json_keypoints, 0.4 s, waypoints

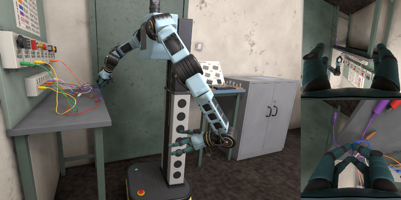R 381 -180 909, 40 -44 -81, 74 67 1, 0, tips 18 -5 132, 19 10 132, -19 5 132, -19 -5 132. L 3 365 724, 64 -67 -39, 68 72 -12, 112, tips 19 66 131, 19 -66 131, -19 -66 131, -19 66 131. Base. Camera 290 1053 1101, -20 -95 -24, -98 20 2
{"right": {"points": [333.2, -127.6, 1005.3, 373.7, -186.9, 908.7, 388.5, -173.6, 908.8], "thumb": [18.2, -5.2, 132.3], "index": [18.6, 10.2, 131.7], "middle": [-18.6, 4.8, 131.8], "ring": [-18.6, -4.5, 131.9]}, "left": {"points": [-73.3, 445.3, 770.6, 47.9, 413.0, 715.7, -41.6, 317.8, 732.1], "thumb": [18.6, 66.0, 131.1], "index": [18.6, -66.1, 131.0], "middle": [-18.6, -66.1, 131.0], "ring": [-18.6, 66.1, 131.1]}, "base": [0.0, 0.0, 0.000]}

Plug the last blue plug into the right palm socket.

{"right": {"points": [338.3, -96.1, 1010.1, 371.7, -155.1, 910.5, 387.5, -142.7, 910.5], "thumb": [18.2, 24.2, 112.6], "index": [18.6, -29.6, 102.3], "middle": [-18.6, -33.9, 100.5], "ring": [-18.6, 34.3, 100.5]}, "left": {"points": [-74.0, 445.3, 770.5, 47.2, 413.1, 715.7, -42.3, 317.9, 732.0], "thumb": [18.6, 66.1, 131.0], "ring": [-18.6, 66.1, 131.0]}, "base": [0.0, -0.2, -0.001]}
